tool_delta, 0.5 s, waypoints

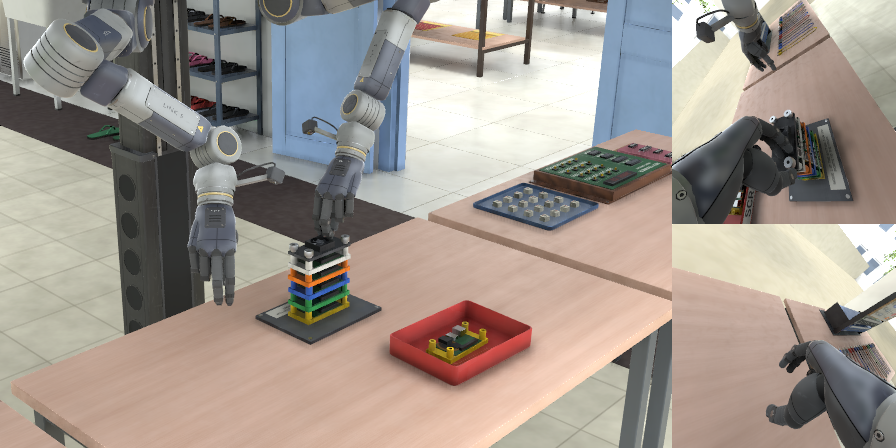R -176 719 1521, 0 100 0, 6 0 -100, 57, tips 15 11 124, 24 83 125, 7 83 125, -10 40 66, -22 39 59. L -2 722 1805, -1 100 -1, 40 1 92, 22, tips 15 -28 124, 24 -65 126, 6 -65 125, -10 -40 66, -21 -39 60. Base. Camera 1686, 0 37 93, 100 -1 0

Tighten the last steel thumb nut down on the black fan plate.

R500500500500500500501t499500500i500500500r500500500l500500500 L500501501499499415501t500500500i500500500m500500500r500500500l500500499 B500500500
